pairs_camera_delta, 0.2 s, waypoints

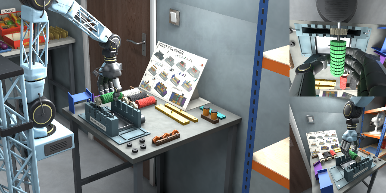R -166 -9 2400, 1 92 40, -59 -32 74, 39, tips 0 -32 176, 30 30 178, 0 30 178, -30 30 178. Base. Camera 1104, 0 -92 -40

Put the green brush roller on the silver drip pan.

position x=-1 y=+10 z=+2 rotation rx=+0.0 ry=-0.2 rz=+0.4 grip=-15 thumb thumb_x=+0 thumb_y=+20 thumb_z=-6 index index_x=+0 index_y=-12 index_z=-3 middle middle_x=+0 middle_y=-11 middle_z=-2 ring ring_x=+0 ring_y=-11 ring_z=-3 | base forward=+0 left=+0 turn_left=+0.0
